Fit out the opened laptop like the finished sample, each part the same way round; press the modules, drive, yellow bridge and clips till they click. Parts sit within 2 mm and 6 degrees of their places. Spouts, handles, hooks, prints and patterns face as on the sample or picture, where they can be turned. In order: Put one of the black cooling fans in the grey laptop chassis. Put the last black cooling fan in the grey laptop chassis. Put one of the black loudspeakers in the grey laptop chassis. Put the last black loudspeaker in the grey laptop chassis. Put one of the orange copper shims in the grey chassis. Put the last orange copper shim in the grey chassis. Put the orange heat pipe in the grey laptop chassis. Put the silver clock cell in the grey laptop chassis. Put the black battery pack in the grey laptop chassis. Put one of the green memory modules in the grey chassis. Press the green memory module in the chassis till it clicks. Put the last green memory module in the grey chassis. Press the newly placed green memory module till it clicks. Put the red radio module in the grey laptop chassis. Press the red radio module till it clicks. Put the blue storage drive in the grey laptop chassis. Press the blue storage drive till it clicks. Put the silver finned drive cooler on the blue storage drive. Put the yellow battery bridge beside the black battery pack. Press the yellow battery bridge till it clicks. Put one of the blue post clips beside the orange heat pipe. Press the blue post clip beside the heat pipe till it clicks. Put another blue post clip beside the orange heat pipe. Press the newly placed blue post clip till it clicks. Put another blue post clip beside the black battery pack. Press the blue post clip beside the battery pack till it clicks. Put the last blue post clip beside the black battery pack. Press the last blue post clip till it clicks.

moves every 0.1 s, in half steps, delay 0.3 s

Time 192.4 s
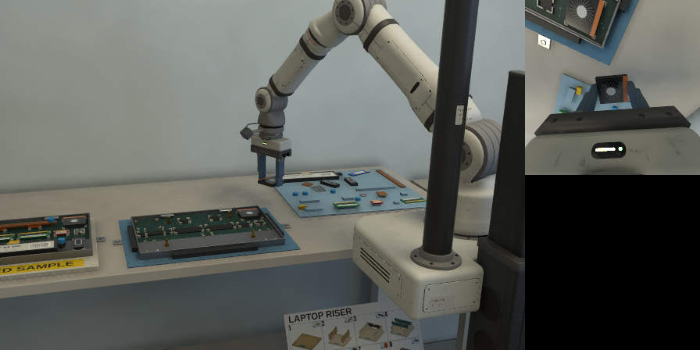C517 R504637667501600500429501570053e552518615

R402500440500518500500
R400498440500518500500
R400500440500518500500
R402500442498518502500
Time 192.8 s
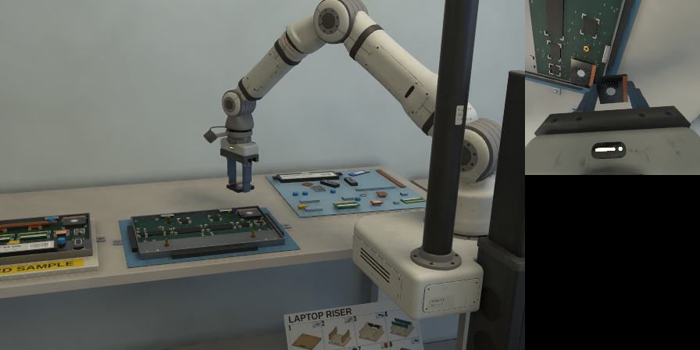C517 R483637655501600500440500580053e542523608

R402500442498518502500
R402498442500520500500
R402500440500520500500
R402504442500518502500
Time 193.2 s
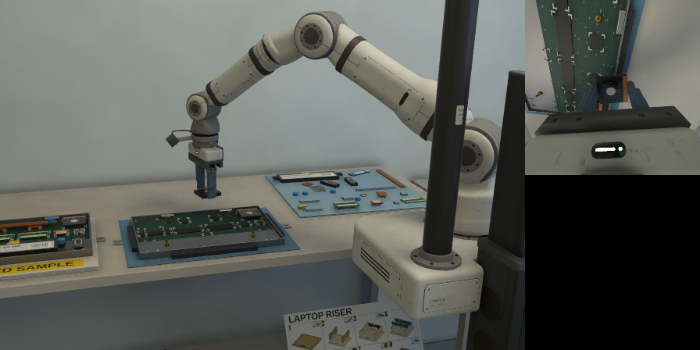C517 R462637642501600500451501587053e531531601

R409510445500516502500
R425524456500514500500
R446538467500510500500
R469544482
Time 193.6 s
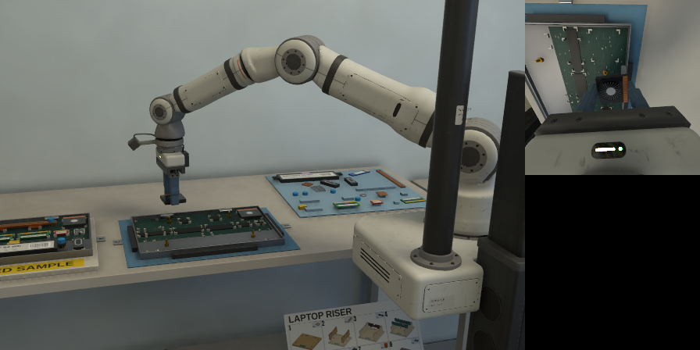C517 R441638629501600499464501593053e520544594

R488538493500502502500
R496526498
R500514500
R500506500
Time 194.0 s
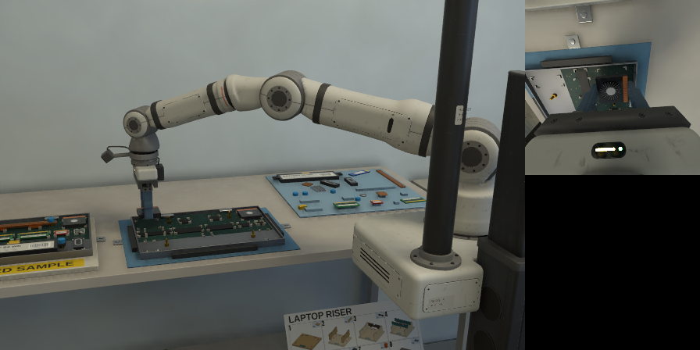C517 R429645622501600499471501596053e513562591

hold
hold
hold
hold
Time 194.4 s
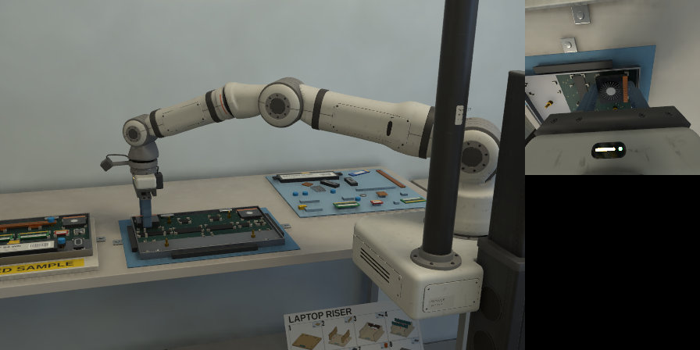C517 R429649621501600499471501596053e513565591

R500500502
R500502502
R500504502500502500500
R500504500
R502504500
R502506500
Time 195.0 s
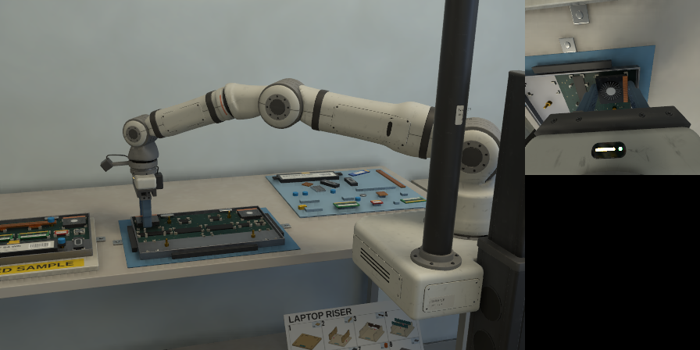C517 R429649622501600499471501596053e513565591

R500506500
R500506500
hold
R500500500
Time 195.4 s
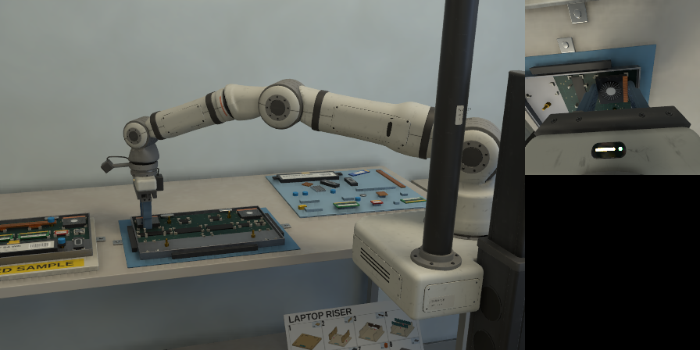C517 R429650622501600499472501596053e513566591

hold
hold
hold
R500500500500500500510
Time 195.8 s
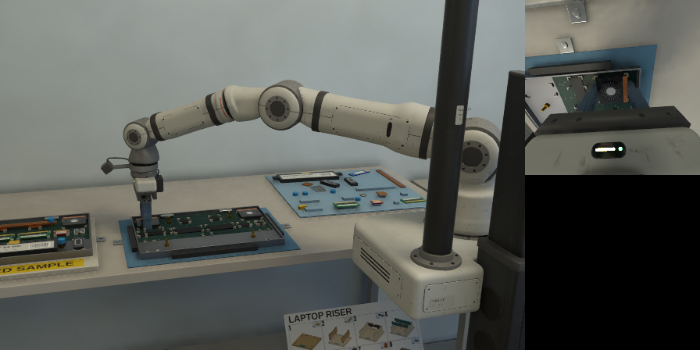C517 R429651622501600499472501596053e512566591

R500500500500500500505
hold
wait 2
R500496500
R500488500
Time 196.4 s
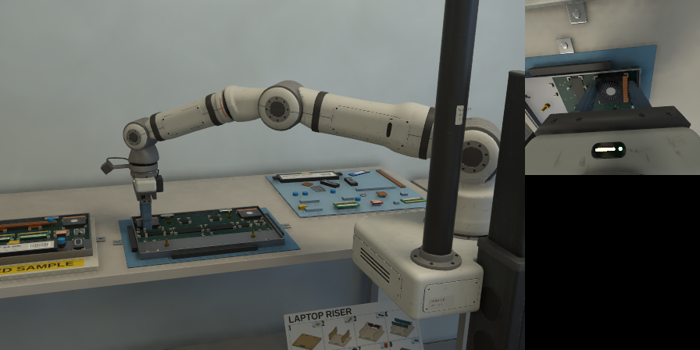C517 R429651622501600499472501596058e512566591

R504468502
R508450504500502500472
R525444517500508500500
R548454533500516500500
R575468552500524500500
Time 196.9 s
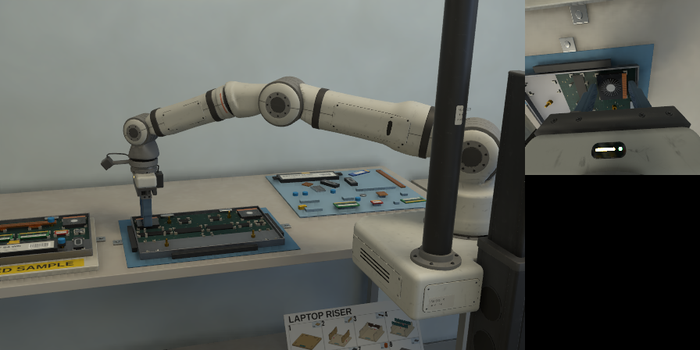C517 R429647622501600499472501596058e513564591

R596484562500530500500
R608496572500534500500
R613500576500536500500
R613500576500536498500
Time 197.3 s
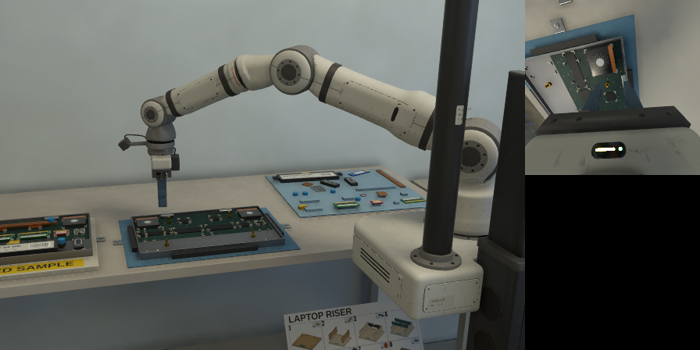C517 R441638630500600499485501599035e519547594

R611500574500536498500
R611500574500536500500
R613500576500536500500
R613498576500536498500
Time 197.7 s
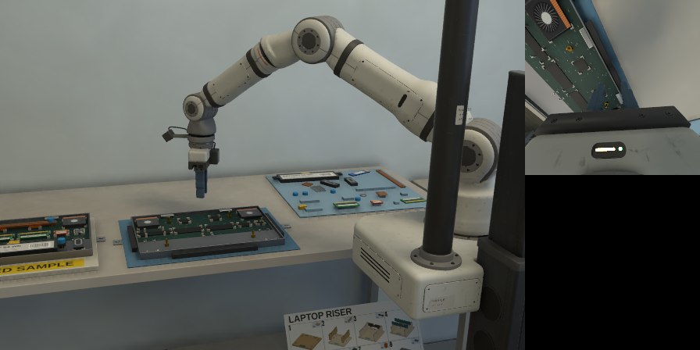C517 R464638646500600499512501599030e531532602

R611500576500536498500
R611500576502536500500
R611500576502536500500
R611498574500536498500
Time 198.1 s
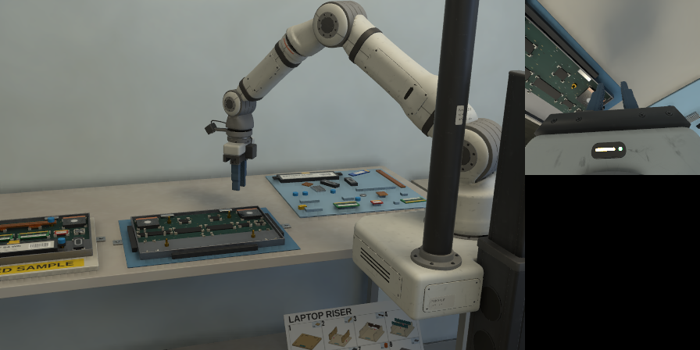C517 R485638660500600499535501594030e543524611

R611500574500536498500
R611500576500536500500
R613500576500536500500
R613500576500536500500
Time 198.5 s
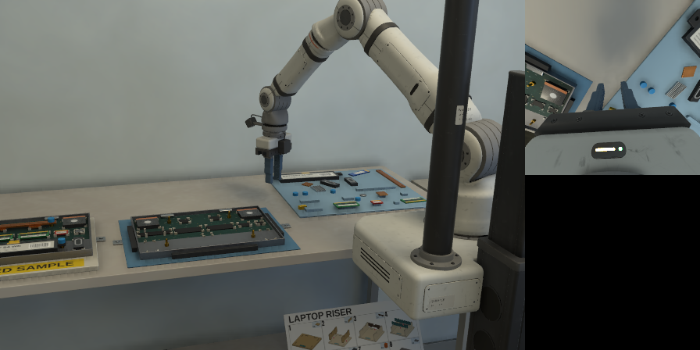C517 R512638678500600499561501579030e555521619

R611500574500536498500
R611500574500536498500
R611500576502536500500
R609506574502536500500
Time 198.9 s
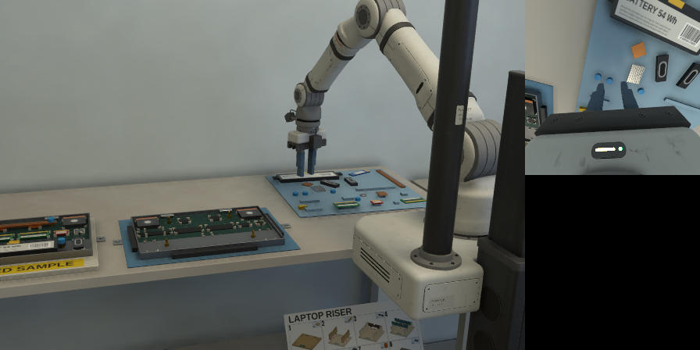C517 R535638694499600499580501560030e567521628

R602516568500534498500
R581524555500526498500
R558530541500518500500
R533524522502510500500
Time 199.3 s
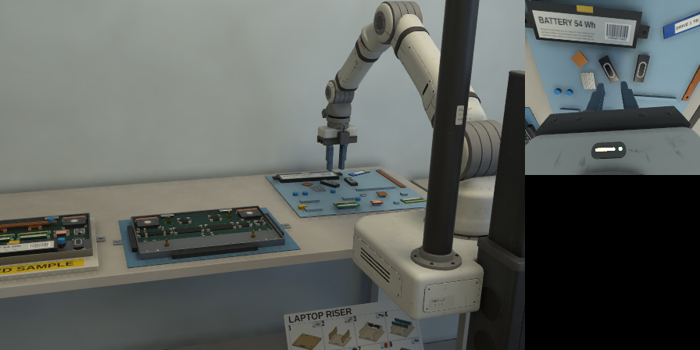C517 R556639708499600500592501540030e580525636

R515514509502506500500
R502506502
hold
hold
